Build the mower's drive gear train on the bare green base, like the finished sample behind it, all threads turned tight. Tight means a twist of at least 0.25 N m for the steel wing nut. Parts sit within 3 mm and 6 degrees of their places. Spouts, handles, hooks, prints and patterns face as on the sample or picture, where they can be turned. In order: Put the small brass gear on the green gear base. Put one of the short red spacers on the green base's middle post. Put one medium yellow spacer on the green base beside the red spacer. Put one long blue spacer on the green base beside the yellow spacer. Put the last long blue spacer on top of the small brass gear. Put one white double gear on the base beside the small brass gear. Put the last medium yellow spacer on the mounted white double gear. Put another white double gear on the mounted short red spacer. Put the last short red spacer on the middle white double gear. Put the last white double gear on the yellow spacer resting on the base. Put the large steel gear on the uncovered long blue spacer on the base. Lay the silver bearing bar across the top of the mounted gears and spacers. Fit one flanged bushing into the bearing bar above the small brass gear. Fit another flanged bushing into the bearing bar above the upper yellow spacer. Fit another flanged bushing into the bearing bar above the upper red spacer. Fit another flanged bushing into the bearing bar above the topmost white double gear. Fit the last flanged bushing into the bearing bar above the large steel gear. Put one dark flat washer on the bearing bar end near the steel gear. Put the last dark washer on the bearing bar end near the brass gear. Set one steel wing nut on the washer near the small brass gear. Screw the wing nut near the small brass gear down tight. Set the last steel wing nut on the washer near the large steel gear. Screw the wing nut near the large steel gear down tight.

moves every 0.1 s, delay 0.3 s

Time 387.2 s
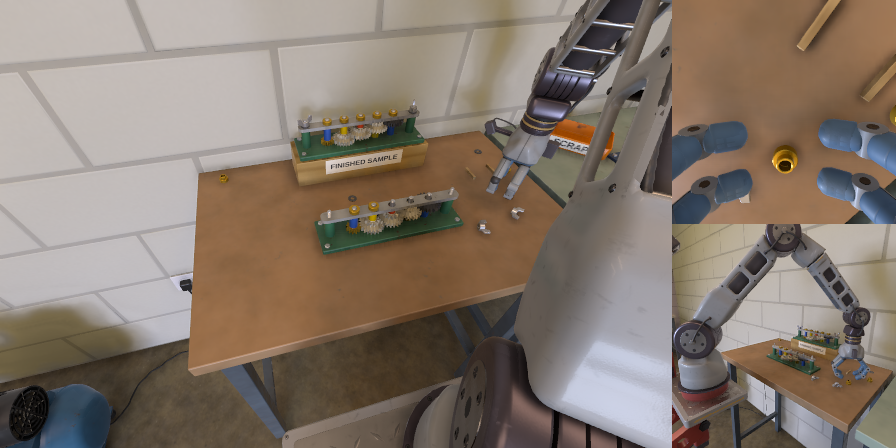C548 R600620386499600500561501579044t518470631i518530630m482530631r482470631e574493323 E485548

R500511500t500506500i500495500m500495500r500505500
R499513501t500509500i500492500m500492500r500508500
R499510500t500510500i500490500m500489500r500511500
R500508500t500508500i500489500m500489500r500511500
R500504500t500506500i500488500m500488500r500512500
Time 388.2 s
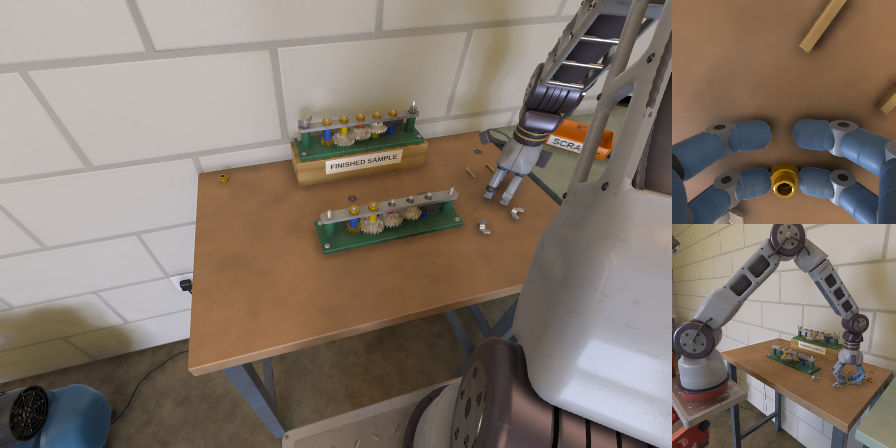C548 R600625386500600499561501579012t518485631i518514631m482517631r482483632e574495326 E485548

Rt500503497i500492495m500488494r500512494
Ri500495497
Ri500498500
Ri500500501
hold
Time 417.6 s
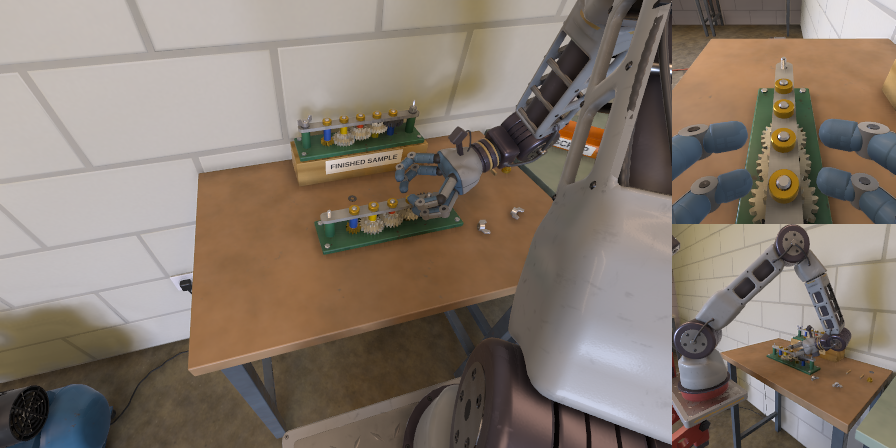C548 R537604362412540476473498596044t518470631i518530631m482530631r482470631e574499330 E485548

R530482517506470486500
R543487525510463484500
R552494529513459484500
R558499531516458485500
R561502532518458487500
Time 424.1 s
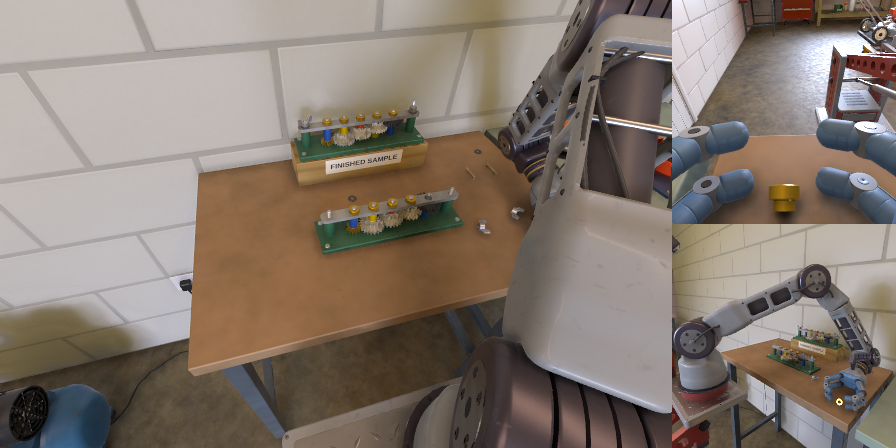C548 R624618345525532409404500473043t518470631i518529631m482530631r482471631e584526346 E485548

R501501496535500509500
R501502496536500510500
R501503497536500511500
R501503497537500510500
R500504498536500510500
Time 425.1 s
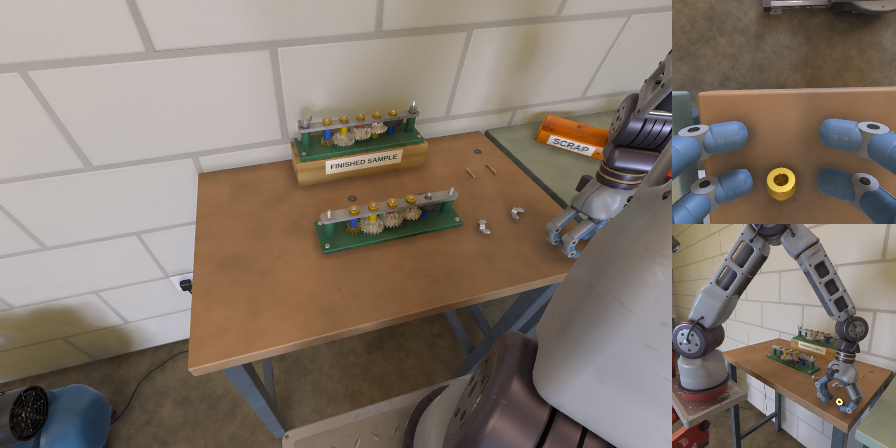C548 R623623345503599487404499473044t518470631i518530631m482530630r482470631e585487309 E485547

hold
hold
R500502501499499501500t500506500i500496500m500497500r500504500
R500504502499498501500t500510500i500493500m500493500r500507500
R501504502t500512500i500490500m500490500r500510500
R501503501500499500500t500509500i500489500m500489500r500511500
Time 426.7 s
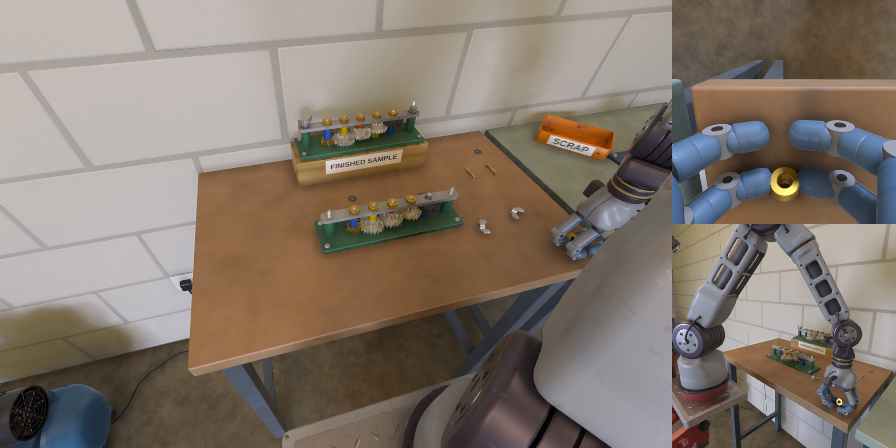C548 R624625346499600499404499471011t518484630i518510629m482516631r482484631e587486304 E485548

hold
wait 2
R500499500
R500496500500501500500
R499488500497505499500
R496477501493510498500
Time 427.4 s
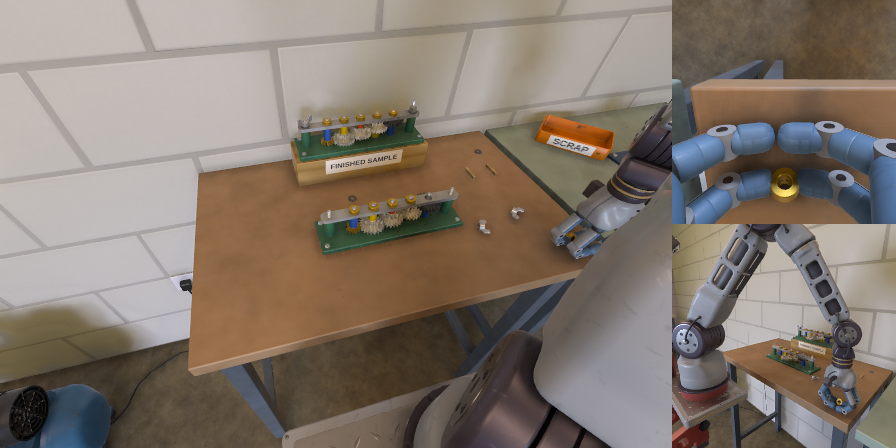C548 R624625346499600499404499471001t518487628i518504626m482515630r482485630e587486304 E485548

R486462503486519498500
R475451505480528499500
R461455509476533501500
R450465512475535503500
R441480515475534506500
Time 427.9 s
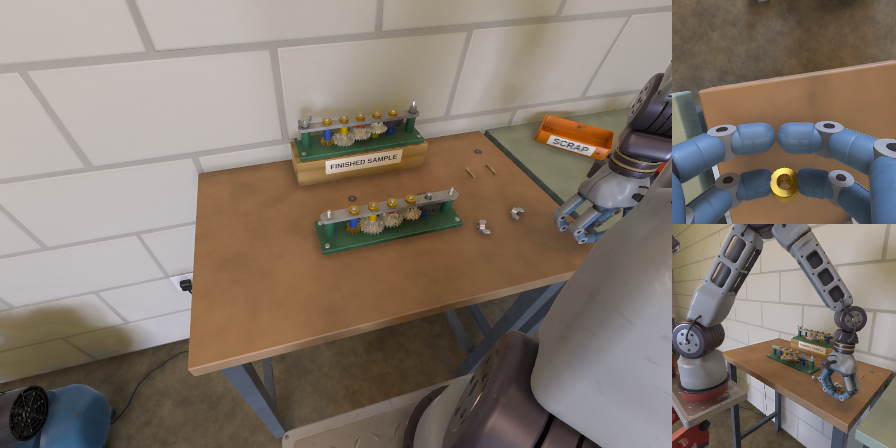C548 R620613346500599486400499491001t518487628i518504626m482515630r482485630e581483303 E485548

R436489517477533509500
R435495519479533512500
R435496519481533515500
R435498519483533517500
R436498519484533519500
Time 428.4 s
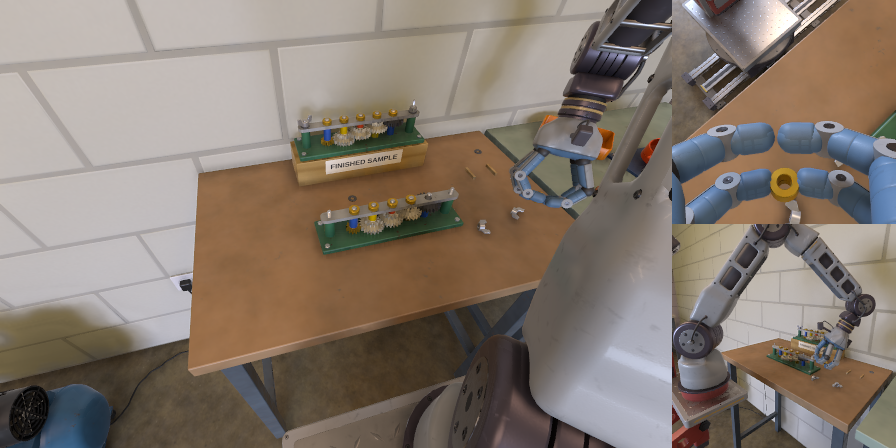C548 R595599351478586455410500544001t518487628i518504626m482515630r482485630e575486313 E485547

R437499519486534521500
R441502518489533522500
R455507513493526518500
R472510509497517512500
R486508505499509506500
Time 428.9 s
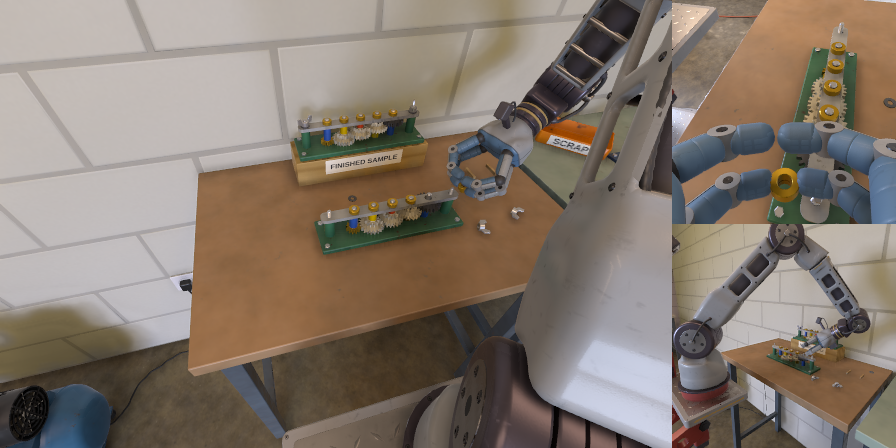C548 R561597360431559459449500586001t518487628i518504626m482515630r482485630e576494324 E485547

hold
hold
hold
hold
hold
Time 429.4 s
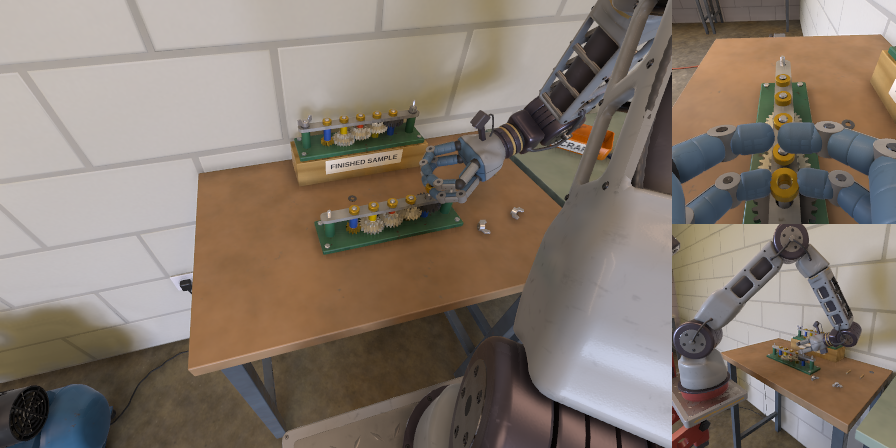C548 R546599365412542476474500597001t518487628i518504626m482515630r482485630e577498327 E485548

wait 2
R500500500500500501500
R501502499500500504500
R501505499500499507500
R501507500
R500508500500500502500
R500508500
R500509500
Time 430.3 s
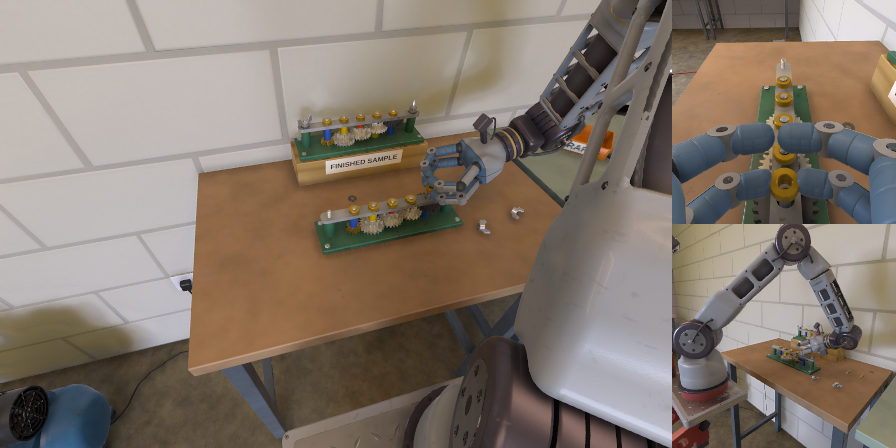C548 R547600365411539476474499597001t518487628i518504626m482515630r482485630e579500329 E485548

R500506500
hold
hold
hold
hold
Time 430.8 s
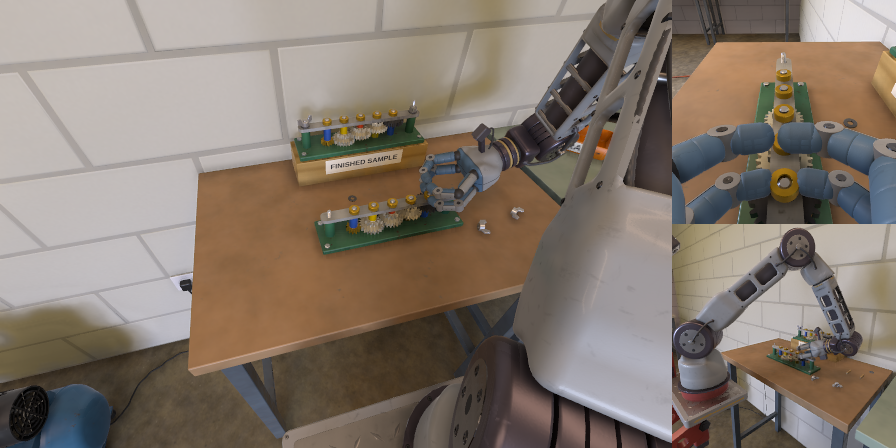C548 R547604365410536476474498596001t518487628i518504626m482515630r482485630e580503331 E485548

Rr500511495
Rt500497501i500504502m500493497r500507497
Rt500493502i500512504m500501499r500499499
R499501500t500490503i500518504m500508500r500492500
Ri500515503m500509500r500491500
hold
Rm500503500
Rr500499500
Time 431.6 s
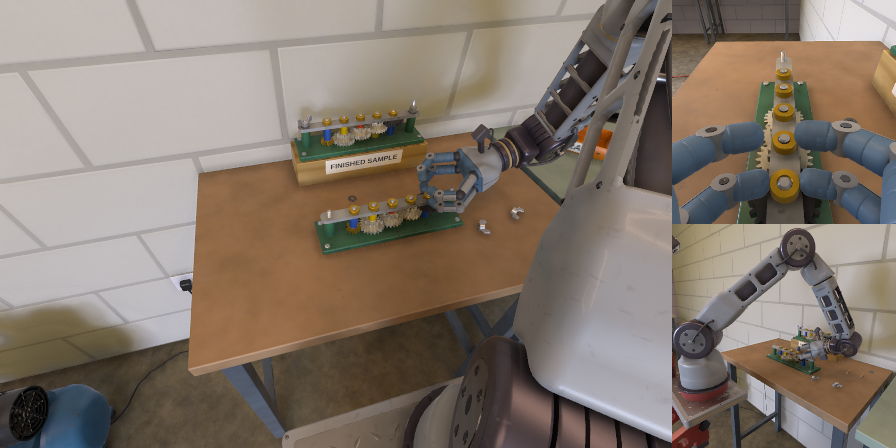C548 R547604365410536476474498596018t518480630i518514629m482518630r482483630e580503331 E485548

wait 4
R500501500
hold
R501500501
R503492503501500499500
R507484507501500497500
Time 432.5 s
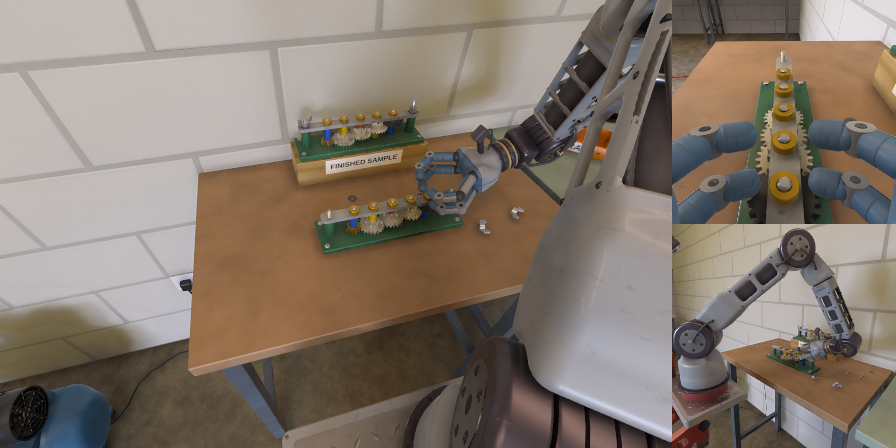C548 R546604365410536476474498596031t518476631i518523630m482524630r482476630e580503331 E485548

R519482521502500491500
R532486537503500485500
R540491547505500481500
R543495549505500480500
R543497550505500479500
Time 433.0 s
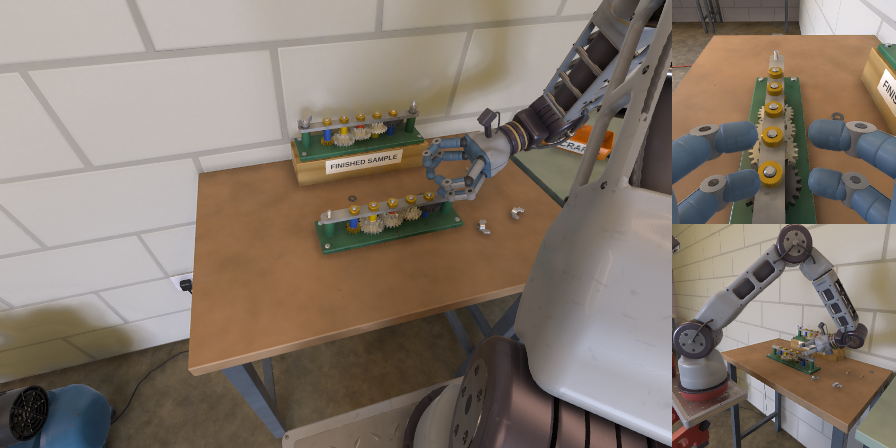C548 R552599371413544477473498596031t518476631i518523630m482524630r482476630e579500329 E485548

R543498551505500479500
R543497551506500479500
R544498551506500479500
R543498550506500478500
R542500551506500478500
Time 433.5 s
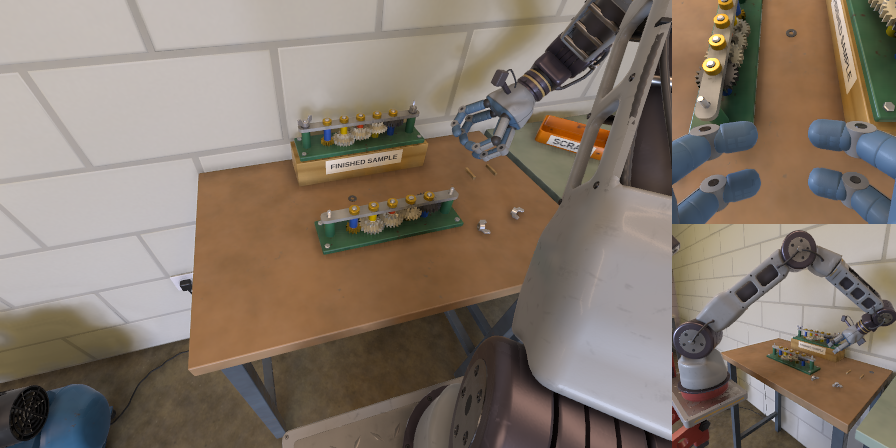C548 R575597397435574481472500596031t518476631i518523630m482524630r482476630e580504332 E485548

R540509548507500476500
R537522544507500474500
R526539532507500475500
R515552519507500477500
R506548507505500483500
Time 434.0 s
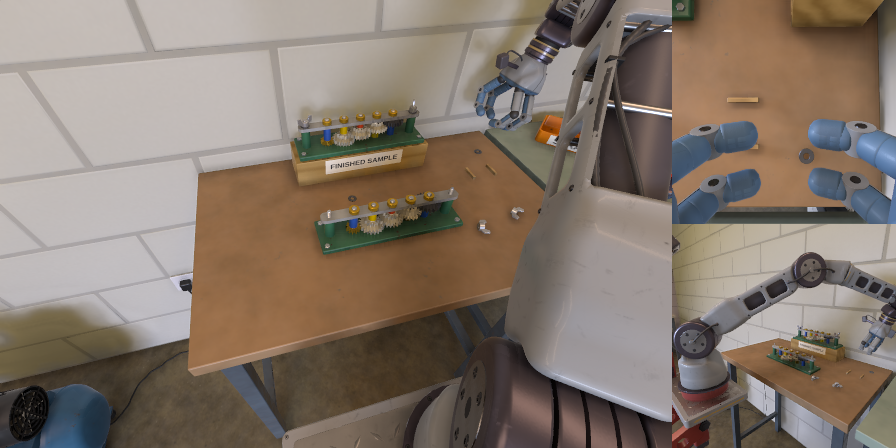C548 R597600422469595491472500596031t518476631i518523630m482524630r482476630e582518342 E485548

R501535502504500488500
R500519500
R499507500
R499502500
hold
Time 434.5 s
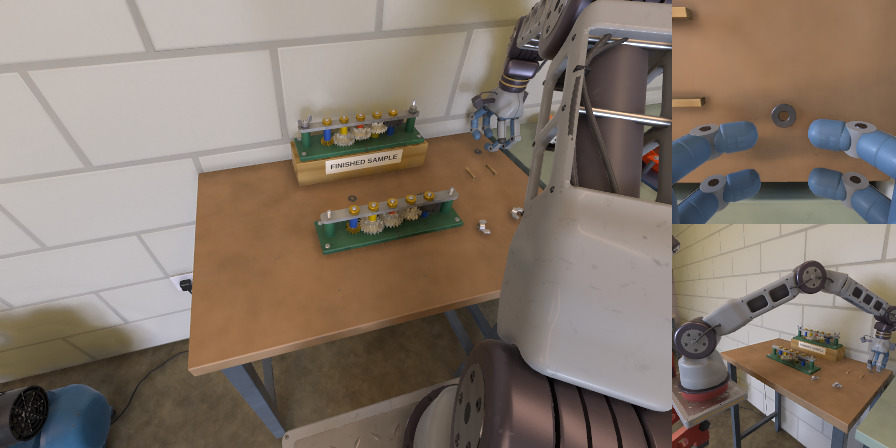C548 R604619430497600499472500596031t518476631i518523630m482524630r482476630e577523347 E485548

hold
hold
R500505500500500499500
R499509500499499499500
R499512500
R499510500
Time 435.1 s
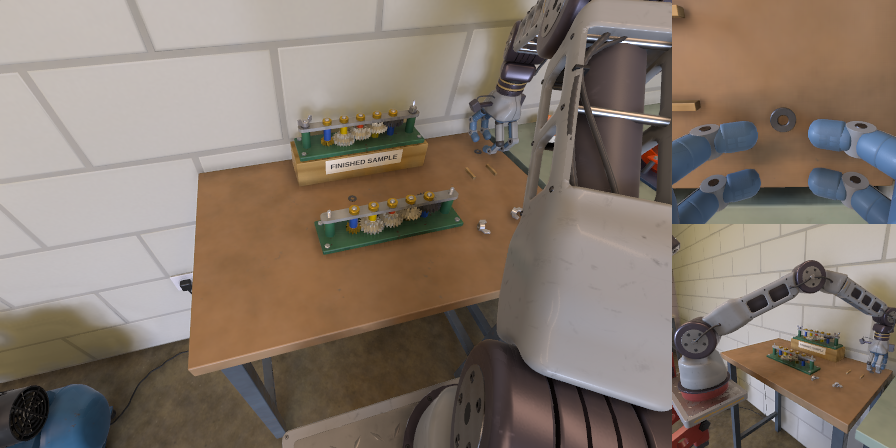C548 R604621430499600500472500596031t518476631i518523630m482524630r482476630e576522347 E485548

R500507500
R500504500
hold
R500501500
hold
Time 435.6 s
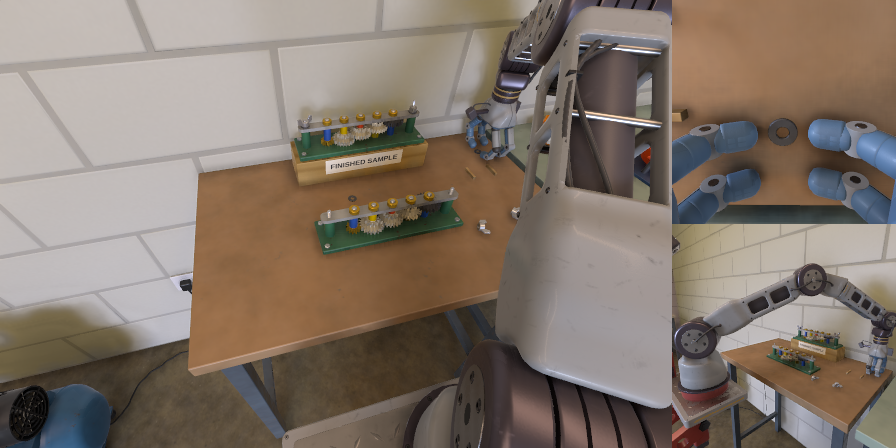C548 R604626430500600499471501596031t518476631i518523630m482524630r482476630e576525348 E485548

hold
Rt500504500i500497500m500497500r500503500
Rt500505500i500495500m500495500r500505500
hold
R500501500t500503500i500496500m500495500r500505500
Ri500496500m500495500r500505500
Rt500502500i500496500r500505500
R500502500t500503500i500496500m500496500r500505500
